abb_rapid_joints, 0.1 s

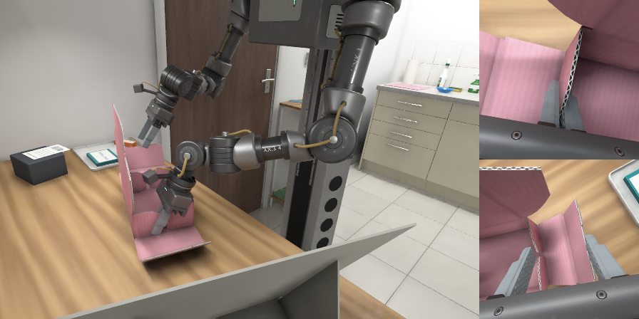R joints 18 17 -51 106 9 -85 43, 502 -116 153, 52 -2 -85, 1 -100 2, 65. L joints 12 13 -39 80 1 -61 42, 523 164 18, 47 1 -88, 3 -100 0, 3. Torso joints 945. Base. Camera 611 764 468, -42 -82 -40, -90 43 6
T_ROB_R: MoveAbsJ [17.8,17.0,-51.4,105.7,9.0,-85.0,43.2], vmax, fine, tool0;
T_ROB_R: g_MoveTo 65.2;
T_ROB_L: MoveAbsJ [12.4,13.0,-38.9,80.2,0.8,-60.7,41.8], vmax, fine, tool0;
T_ROB_L: g_MoveTo 2.7;
Set_torso [945.0];
Set_base [0.0,0.0,0.0];

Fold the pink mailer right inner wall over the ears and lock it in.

T_ROB_R: MoveAbsJ [6.9,17.2,-30.4,107.5,-3.4,-71.7,36.9], vmax, fine, tool0;
T_ROB_R: g_MoveTo 72.6;
T_ROB_L: MoveAbsJ [12.4,12.7,-38.8,77.9,0.4,-58.8,41.8], vmax, fine, tool0;
T_ROB_L: g_MoveTo 0.2;
Set_torso [943.5];
